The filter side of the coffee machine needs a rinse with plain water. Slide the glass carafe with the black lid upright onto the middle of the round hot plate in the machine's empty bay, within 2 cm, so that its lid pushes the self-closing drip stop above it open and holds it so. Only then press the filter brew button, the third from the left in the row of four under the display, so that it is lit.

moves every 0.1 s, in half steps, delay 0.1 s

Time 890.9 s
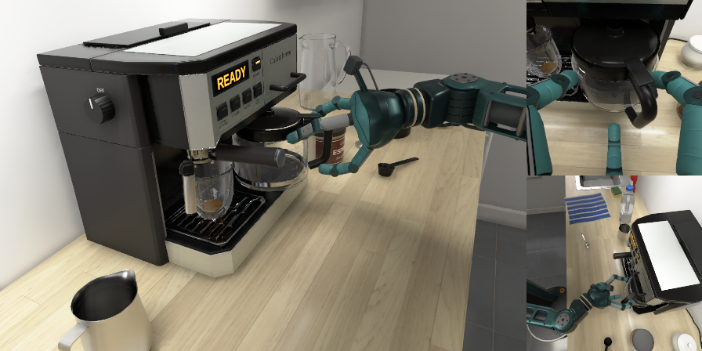C529 R520571408420547537558544568092t500444652i546527653m454527652e620545350

R491498504t500501500i499500500m501500500
R486500505t500504499
R483500507t500499500i510506501
R480500510i505503500
R477500512i502501500m498501500
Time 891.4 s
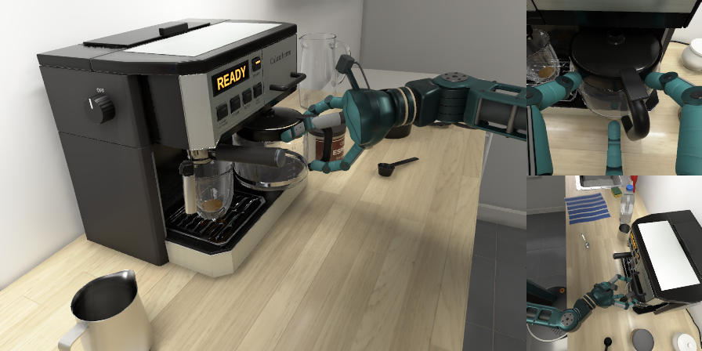C529 R517571410420547537558544568087t500448652i545526652m456525652e618544352

R474500512
R472500513
R473500515
R475500513
R477500512
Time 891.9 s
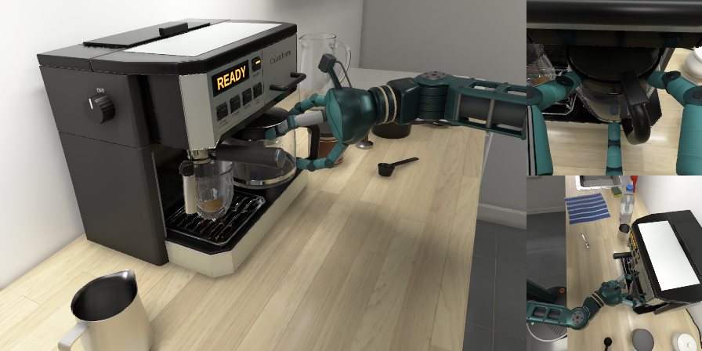C529 R510571413420547537558544569089t500447653i546527652m455526652e613542357

R480500510t500501500
R484500509i499499500
R489500506i498499500
R494500505
R497500502
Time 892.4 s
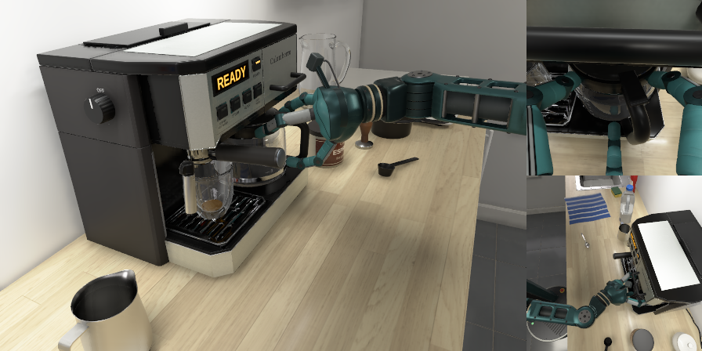C529 R506571415420547537558544569089t500447653i547527652m455526652e609539360

Ri498499500
Rt500502499i497499500
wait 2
R509500496t500498500i500500501m497502500
R522498489t500496500i502501500m496502500
R543496481t500495501i503502500
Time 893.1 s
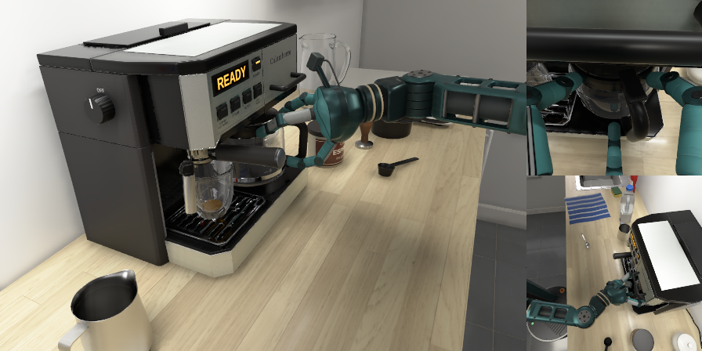C529 R507571415420547537558544569089t500448652i545526653m454527652e609539360

R557492473
R565492467i502501500
R564488462501500502500
R547476453502498503500
R526462444502496506500
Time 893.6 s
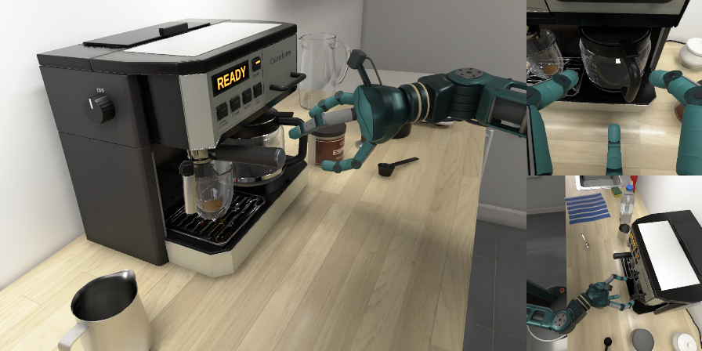C529 R524567405419546537557544569096t500443653i548528653m451528652e624547347

R494450438503492510500
R470442435504490512500
R458438436506490511500
R456440438506492511500
R460444442504492512500
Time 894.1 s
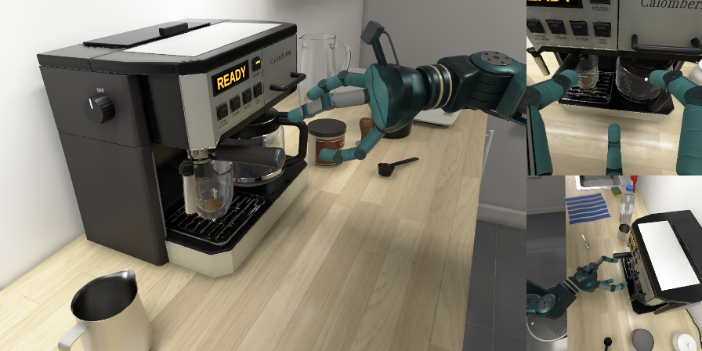C529 R518554390414538533549546574096t500443653i548528653m451528652e626548341

R465450449503492510500
R475462463503494508500
R486478478502496506500
R493490490
hold
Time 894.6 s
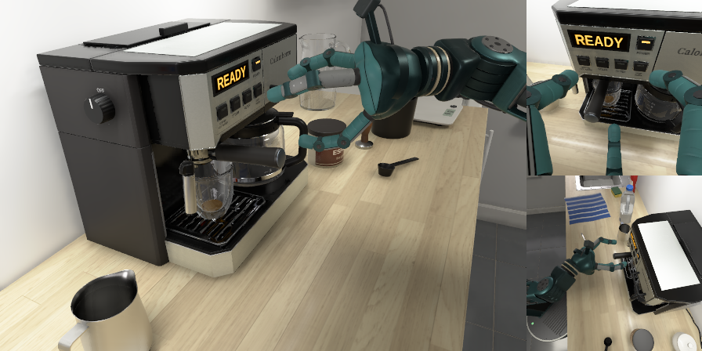C529 R511544379410531529541548578096t500443653i548528653m451528652e624547340

hold
hold
Rt500505501i499499501m501499501
Rt500526505i492495505m508495505
Rt500550503i480488508m519489509
Rt500568492i473484508m526485508
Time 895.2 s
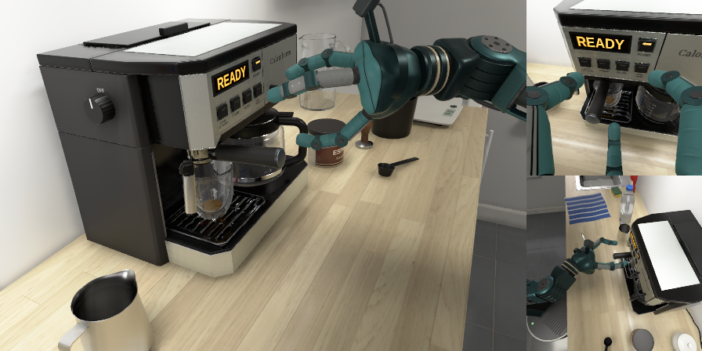C529 R511543379409531529541548578082t500457656i545526656m454526655e624547340

Rt500565480i474485504m525485504
Rt500542481m519489501
Rt500520488i489494499
Rt500505497i494497498m506496499
Rt500493505i493496492m507496492
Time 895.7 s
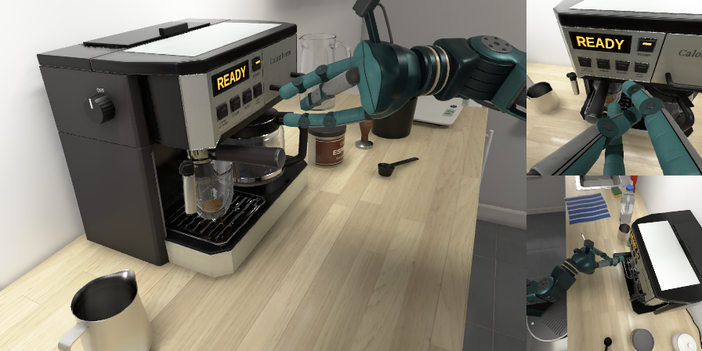C529 R511543379409531529541548578031t500530639i517510662m482510662e624547340

Rt500480512i495497475m505497475
Rt500474512i502501459m500500458
Rt500478508i507504463m496502459
Rm493504472
Rt500484508i502501485m499500484
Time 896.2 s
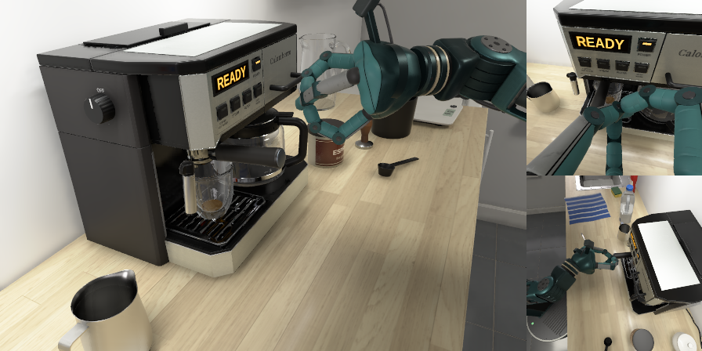C529 R511543379409531529541548578012t500511648i515509622m486508621e624547340

Rt500494502i502501494m497502496
Rm498501499
R497500502
R492500506
R481500511
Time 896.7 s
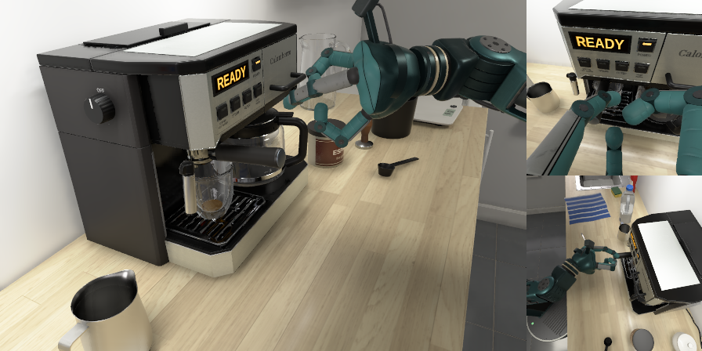C529 R510543380409531529541548578009t500500652i517510613m483510613e623547341

R470500517
R464500519
R466500518
R469500515
R475500513
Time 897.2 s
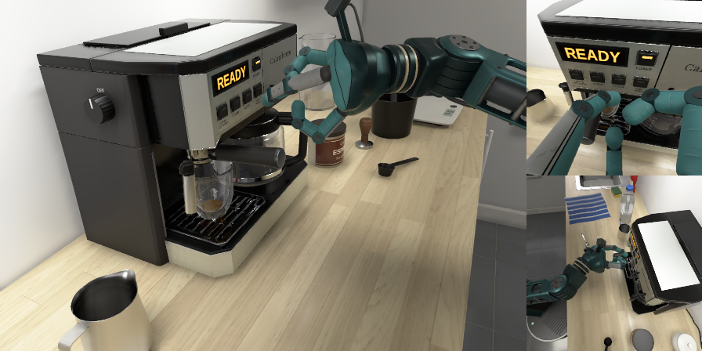C529 R502544384409531529541548578010t500500653i517510613m483510613e617546345

R478498511
R484498509
R488500507
R489500506
R491500504
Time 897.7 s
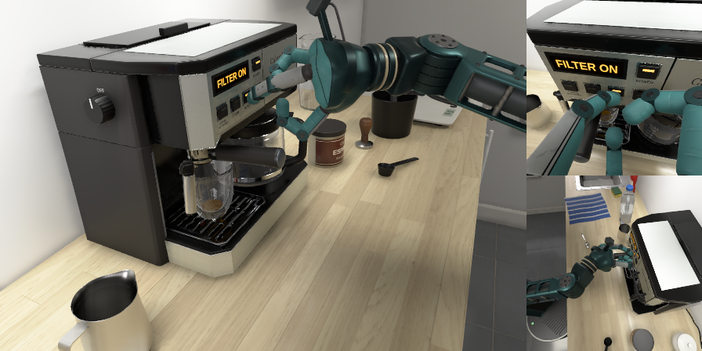C529 R498543386409531529541548578010t500501652i517510613m483510613e612544348

R492500506
R493502508
Rt500497502
hold
Rt500496503
hold
R498502504t500495503
R506502501
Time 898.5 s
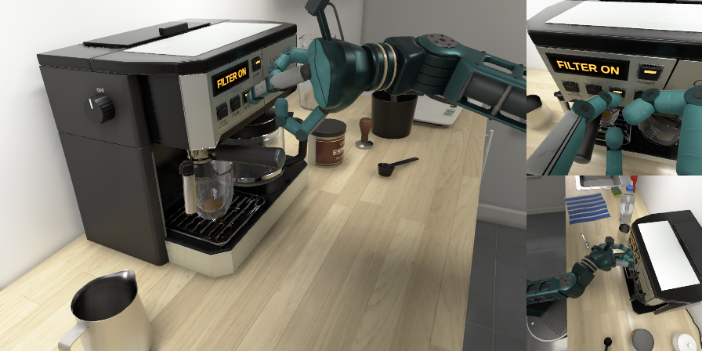C529 R497543386409531529541548578011t500502652i517510613m483510613e611543348

R521500492t500495502
R543500478
R562500466t500500499
R573498461t500503499
R573498461t500503499
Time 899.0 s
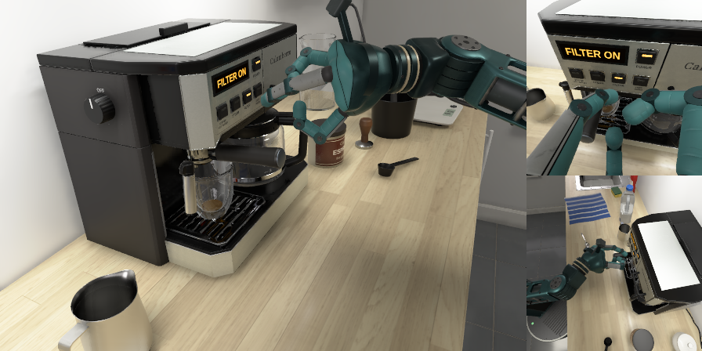C529 R505544382410531529541548578012t500497654i517510613m483510613e619546343

R565500464
R550502473
R533502483
R517500490
hold
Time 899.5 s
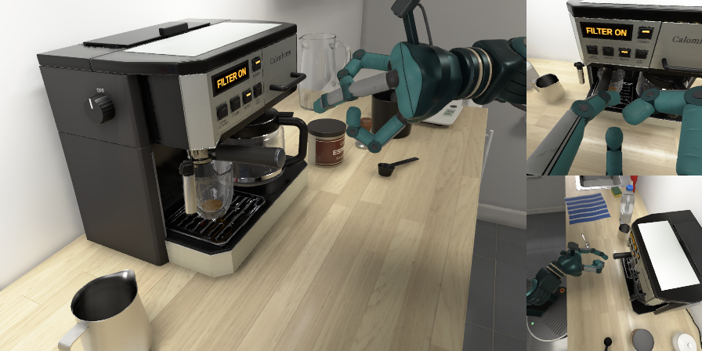C529 R521543374409531529541548578010t500500653i517510613m483510613e634549334

R502500499
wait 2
Rt500496501i501501504m499500504
Rt500476507i509505522m491505522
Rt500451508i530517538m470517538
Rt500433501i544526535m456526535
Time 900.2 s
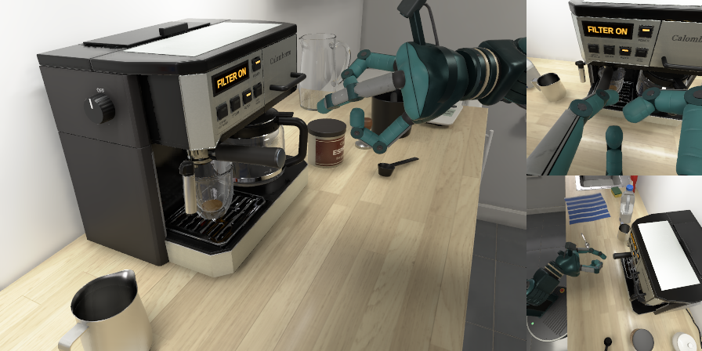C529 R522543373409531529541548578016t500494655i518511619m482511619e634549334

Rt500441494i547527518m453527518
Rt500461492
Rt500482494i515509498
Ri505503499m495503499
hold
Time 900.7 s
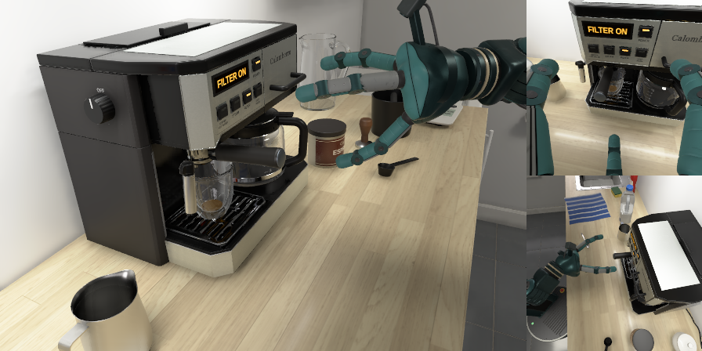C529 R522543374409531529541548578148t500417653i572541653m428541652e634549334

hold
hold
hold
hold
hold
